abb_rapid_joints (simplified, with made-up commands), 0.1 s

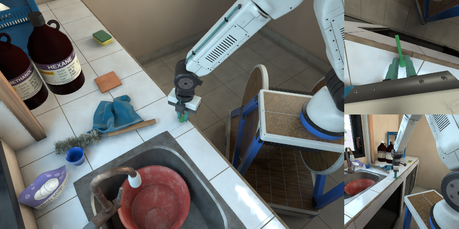R joints 83 31 114 0 34 -67, 300 -561 812, 0 0 -100, 27 96 0, 19. Camera 866 -503 1555, -60 -11 -79, -19 98 1
MoveAbsJ [83.0,31.1,114.5,0.1,34.3,-67.5], v10, fine, tool0;
g_MoveTo 18.7;

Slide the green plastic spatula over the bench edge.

MoveAbsJ [83.3,31.1,114.8,0.1,34.0,-68.2], v30, fine, tool0;
g_MoveTo 14.8;
